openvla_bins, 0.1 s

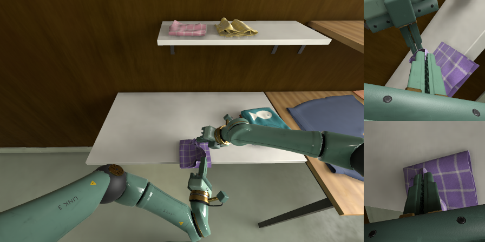R 80 84 644, -53 23 82, 82 38 42, 2. L 88 160 576, 20 -73 65, 40 67 63, 3. Base. Head 0 48. Camera 1347, 0 -67 -74

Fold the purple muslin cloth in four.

129 129 129 128 126 130 1 130 129 130 131 124 132 0 128 128 128 128 128
